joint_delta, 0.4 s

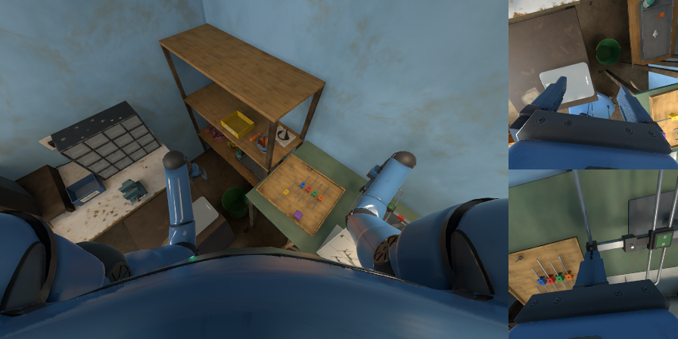R joints 45 26 74 0 -100 3, 443 -577 164, 0 0 -100, -74 -68 0, 3. L joints 8 4 113 0 -106 -169, 477 273 208, 17 2 -98, 32 -95 3, 94. Torso joints 795. Base. Camera 98 -2 925, 51 -1 -86, -3 -100 0

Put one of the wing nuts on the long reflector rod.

R500500489500512500497 L499500500499500501500
